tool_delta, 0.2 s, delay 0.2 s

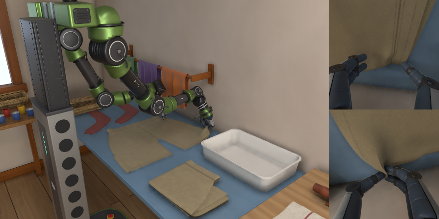R 247 769 1587, 21 93 29, -59 -12 80, 0, tips 0 -5 141, 12 9 144, -12 8 144. L -51 772 1800, 20 98 9, -59 5 80, 76, tips 0 47 146, 12 -46 147, -12 -46 146. Base. Camera 811, -1 38 93, 100 3 0

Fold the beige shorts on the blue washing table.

R500500500t500517490i500484492m500484492 L501500509499502500501t500500499i500500500m500500500 B500500500
